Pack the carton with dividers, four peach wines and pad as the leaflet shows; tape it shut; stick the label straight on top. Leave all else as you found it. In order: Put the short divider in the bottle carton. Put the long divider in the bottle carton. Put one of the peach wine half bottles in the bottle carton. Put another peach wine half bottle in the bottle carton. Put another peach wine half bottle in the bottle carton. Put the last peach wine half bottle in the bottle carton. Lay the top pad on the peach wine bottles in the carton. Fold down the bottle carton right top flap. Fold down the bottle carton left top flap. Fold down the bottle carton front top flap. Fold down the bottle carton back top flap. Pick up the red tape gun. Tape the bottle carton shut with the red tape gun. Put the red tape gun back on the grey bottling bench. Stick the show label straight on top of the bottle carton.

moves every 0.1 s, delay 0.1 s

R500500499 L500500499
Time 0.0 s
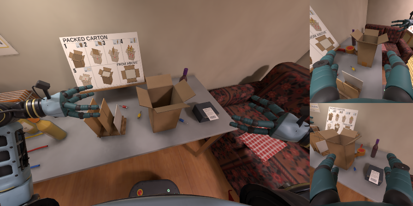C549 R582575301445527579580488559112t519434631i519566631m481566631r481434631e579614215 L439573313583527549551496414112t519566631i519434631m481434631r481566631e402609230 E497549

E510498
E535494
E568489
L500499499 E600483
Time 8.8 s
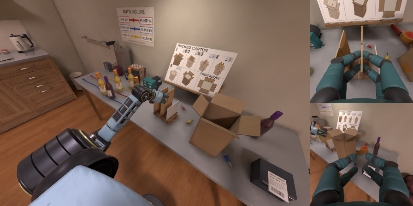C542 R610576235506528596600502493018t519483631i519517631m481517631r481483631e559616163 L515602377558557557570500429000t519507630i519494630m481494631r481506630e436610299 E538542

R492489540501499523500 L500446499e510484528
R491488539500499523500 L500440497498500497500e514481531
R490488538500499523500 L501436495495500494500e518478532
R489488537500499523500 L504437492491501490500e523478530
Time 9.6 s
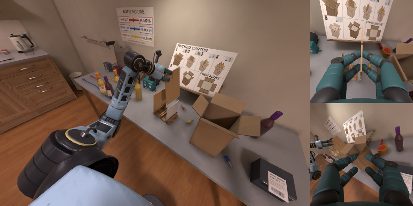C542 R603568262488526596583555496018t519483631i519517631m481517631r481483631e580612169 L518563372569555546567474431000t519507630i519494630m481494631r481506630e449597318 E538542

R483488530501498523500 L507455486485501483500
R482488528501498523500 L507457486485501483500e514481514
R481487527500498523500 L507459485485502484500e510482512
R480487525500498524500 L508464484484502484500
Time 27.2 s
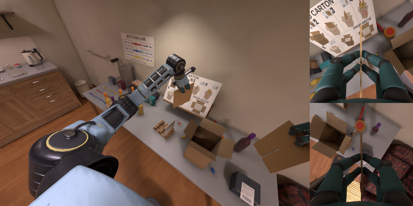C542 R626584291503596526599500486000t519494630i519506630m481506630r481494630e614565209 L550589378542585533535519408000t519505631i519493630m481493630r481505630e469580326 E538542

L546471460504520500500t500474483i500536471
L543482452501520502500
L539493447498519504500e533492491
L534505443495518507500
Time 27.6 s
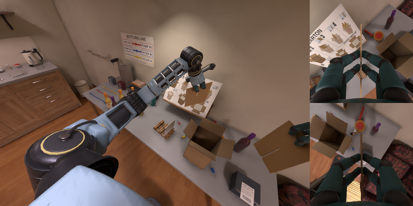C542 R626584291503596526599501486000t519494630i519506630m481506630r481494630e614565209 L565582363546585525512522403000t519505631i519493630m481493630r481505630e479575325 E538542

L530514441493517508500
L524522441491516509500
L519527442490514510500
L514530447489512510500
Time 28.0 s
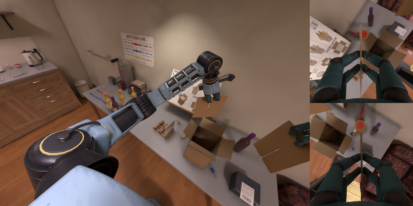C542 R626584291503596526599501486000t519494630i519506630m481506630r481494630e613565209 L575589343540591508491513401000t519505631i519493630m481493630r481505630e488576320 E538542

L510529453490510509500e520508484
L507523464492508507500
L504516475495506505500
L501509486497503503500
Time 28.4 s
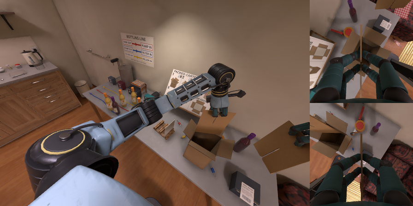C542 R626584291503596526599501486000t519494630i519506630m481506630r481494630e613565209 L578597329531595495480502402000t519505631i519493630m481493630r481505630e493579316 E538542

L499505492
hold
hold
hold
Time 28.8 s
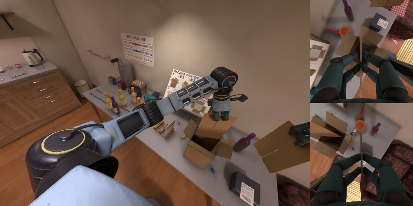C542 R626584291503596526599501486000t519494630i519506630m481506630r481494630e613565209 L578599327530595494479500402000t519505631i519493630m481493630r481505630e494579315 E538542

hold
hold
L497499500
hold
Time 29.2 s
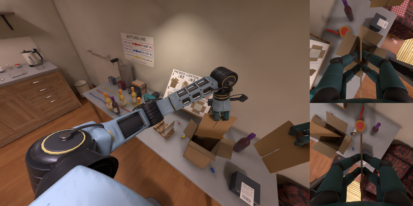C542 R626584291503596526599501486000t519494630i519506630m481506630r481494630e613565209 L578599327530595494479500402000t519505631i519493630m481493630r481505630e494579315 E538542

hold
hold
hold
L498507499499501500500
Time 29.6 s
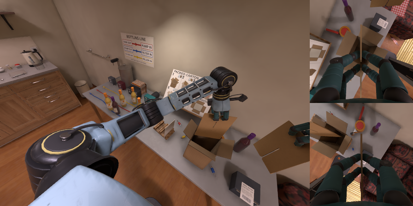C542 R626584291503596526599501486000t519494630i519506630m481506630r481494630e614565209 L578599327530595494479500402000t519505631i519493630m481493630r481505630e493579315 E538542

L497516498
L497526497
L497533497499500500500
L498543499
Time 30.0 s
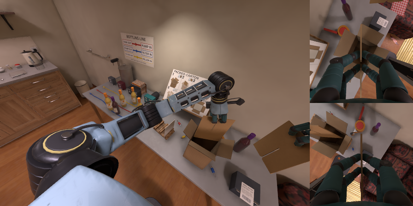C542 R626584291503596526599501486000t519494630i519506630m481506630r481494630e613565209 L578606326530595492478499402000t519505631i519493630m481493630r481505630e492583315 E538542

L498553500499500500500t500475484i500537470m500536473r500466473e494521492
L498560501499500500500e494523490
L498564501499500500500e495522488
L497566501499500500500e496520488
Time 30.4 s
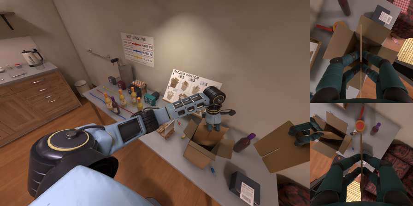C542 R626584291503596526599501486000t519494630i519506630m481506630r481494630e613565209 L578626327529595491478497402000t519505631i519493630m481493630r481505630e489590312 E538542

L497566501499500500500
L497564500
L498559500
L498550500500500500500
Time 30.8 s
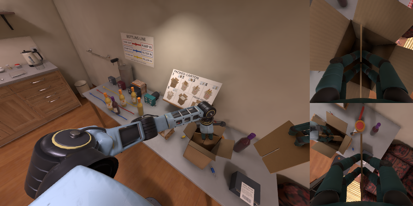C542 R626584291503596526599501486000t519494630i519506630m481506630r481494630e614565209 L578649327528595489478496403000t519505631i519493630m481493630r481505630e489595308 E538542

L498538501
L497528501
L496521501499500499500
L496516502
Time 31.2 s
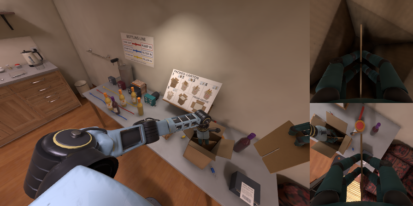C542 R626584291503596526599501486000t519494630i519506630m481506630r481494630e613565209 L577661327528595489478495403000t519505631i519493630m481493630r481505630e491596305 E538542

L496513502
L497508501500500500500
hold
hold
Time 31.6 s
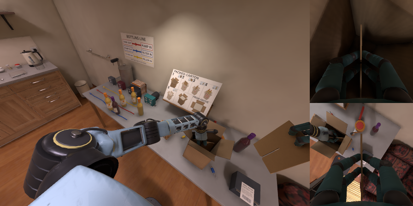C542 R626584291503596526599501486000t519494630i519506630m481506630r481494630e613565209 L577664328528595488478494403000t519505631i519493630m481493630r481505630e492596304 E538542

hold
R495495504503500497500 Lt500480489i500530479m500529482r500473481
R492490510506499493500 Lt500493497i500511494m500511495r500490495
R488484517511498489500 Lt500501500i500499500m500499500r500501500
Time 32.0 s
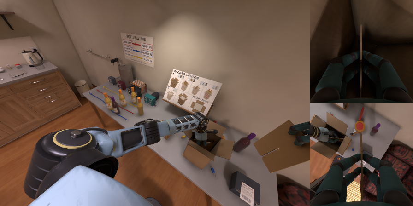C542 R625583292506596529599498486000t519494630i519506630m481506630r481494630e613565209 L577664328528595488478494403000t519506631i519493630m481493631r481506630e492596305 E538542

R485481522514498487500 Lt500503500i500497500m500497500r500503500
R482480525516498486500 L498499499t500505500i500495500m500495500r500505500
R479480527516498485500 L498498499t500508500i500493500m500493500r500507500
R475482531516499485500 L498491499i500495500m500495500
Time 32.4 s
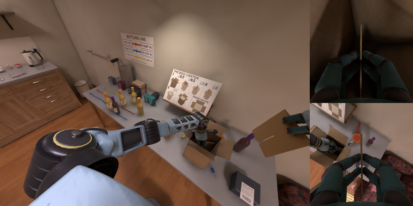C542 R621576301520587545598484487000t519494630i519506630m481506630r481494630e613565210 L577664328528595488478494403007t519511631i519488631m481488631r481511630e492596305 E538542

R470484534515499486500 L498481500t500503500i500498500m500498500r500504501
R462491538513499489500 L498468500e495499506
R456498539509500492500 L498457500
R451510537503501498500 L498446500
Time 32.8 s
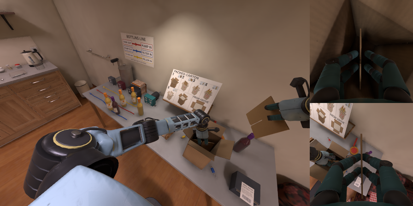C542 R610572314532576557595472484000t519494630i519506630m481506630r481494630e611566217 L577655328529595488478495403013t519514631i519485631m481486631r481515631e489596307 E538542

R450519532497502504500 L495439500500500499500t500506500i500495500m500494500r500505500
R453528524491503509500e475506539 L484439502499499495500
R457532518488504512500e473507536 L470444503498499490500m500495500e461508515
R461533512486504514500 L453457506497499485500e441519511
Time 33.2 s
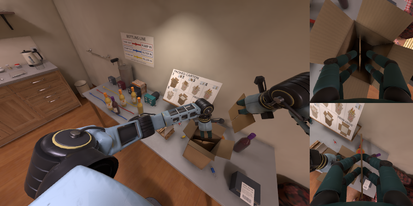C542 R594581324527582550596479482000t519494630i519506630m481506630r481494630e602567231 L573635329534593488479496402022t519520631i519481631m481481631r481519631e481596312 E538542

R465532509486504515500 L440468507497499481500e426523504
R469531506485503515500 L433477508497498479500e417522497
R473530504486503514500 L432481508497498478500e414516489
R479525502488503512500 L432483508497498478500e416509482
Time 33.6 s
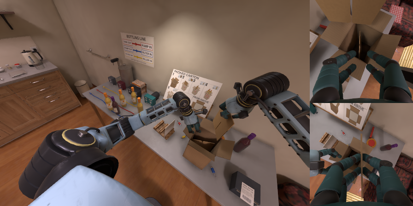C542 R583593327514593533598493481000t519494630i519506630m481506630r481494630e595569239 L553625331556582487480498402024t519520631i519480631m481480631r481520631e454604311 E538542

R485519501491502510500 L434483508497498478500e420503476
R492511500t500521488i500463469 L438484507497498479500e429499472
L445485506497499481500e442497471
L458489505498499486500
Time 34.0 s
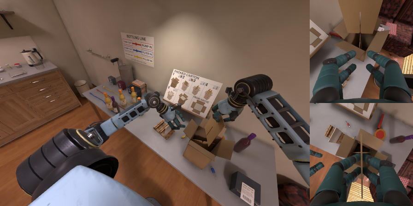C542 R579598327506597525598500479000t519494630i519506630m481506630r481494630e592570242 L532619334575565486482499402024t519520631i519480631m481480631r481520631e428604302 E538542

L471492503499499490500
L484496502
R501500498 L492498500499500497500
hold
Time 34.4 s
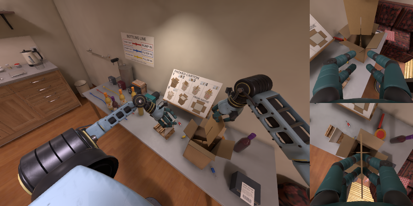C542 R579598327506597525598500479000t519494630i519506630m481506630r481494630e592570242 L524617336581558486483500401024t519520631i519480631m481480631r481520631e421603297 E538542

hold
hold
hold
hold
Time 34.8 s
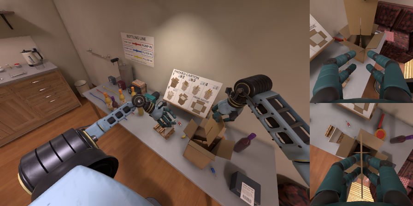C542 R579598327506597525598500479000t519494630i519506630m481506630r481494630e592570242 L523617336581557486483499401024t519520631i519480631m481480631r481520631e421603297 E538542

L501500498
R501499497
L502499498
L501499498
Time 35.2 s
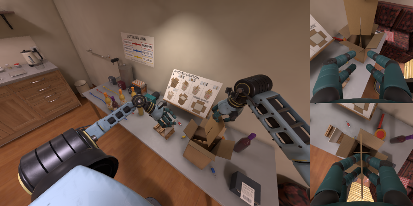C542 R579598327506597526598500479000t519494630i519506630m481506630r481494630e592570242 L524617336581557486483499401024t519520631i519480631m481480631r481520631e421603297 E538542

hold
hold
R499507498500501499500
R498515498499502499500 L500499498
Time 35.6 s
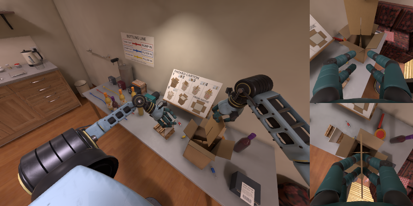C542 R579598327506597525598499479000t519494630i519506630m481506630r481494630e592570242 L524617336581557486483499401024t519520631i519480631m481480631r481520631e421603297 E538542

R497525498499502499500
R497530498500502499500
R498531498
R500528498
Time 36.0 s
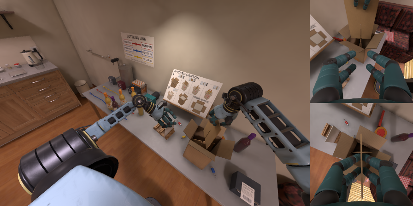C542 R578608327508597525597498477000t519494630i519506630m481506630r481494630e591574241 L524617336581557486483499401024t519520631i519480631m481480631r481520631e421603297 E538542

R500524498500500500500
R500521498
R500523497
R500527498
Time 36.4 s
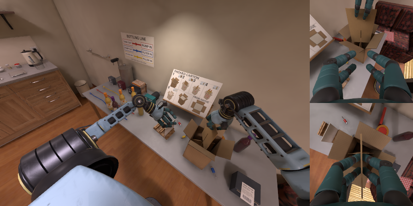C542 R578616327508597524597498477000t519494630i519506630m481506630r481494630e591577240 L524617336581557486483499401024t519520631i519480631m481480631r481520631e421603297 E538542

R500536498
R500543498
R500543497
R500537498
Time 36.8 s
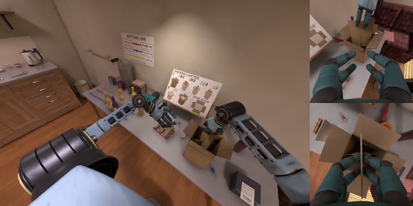C542 R578630327508597524597498477000t519494630i519506630m481506630r481494630e590582239 L524617336581557486483499401024t519520631i519480631m481480631r481520631e421603297 E538542

R500528498e493512498
R500521498e493510499
R500516498
R500512498
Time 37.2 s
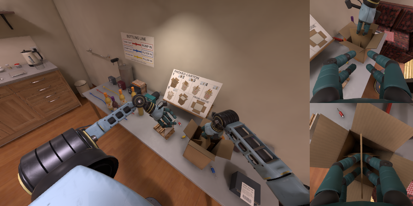C542 R578639327508597524597498477000t519494630i519506630m481506630r481494630e588586238 L524617336581557486483499401024t519520631i519480631m481480631r481520631e421603297 E538542

R500507498
R500503498
hold
hold
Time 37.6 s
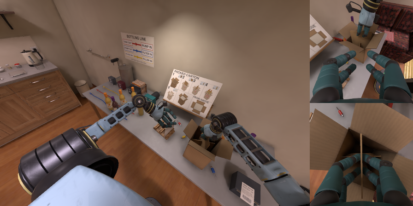C542 R578641327508597524597498477000t519494630i519506630m481506630r481494630e587587238 L524617336581557486483499401024t519520631i519480631m481480631r481520631e421604297 E538542

hold
R500506497
R500513495
R500522494500501500500
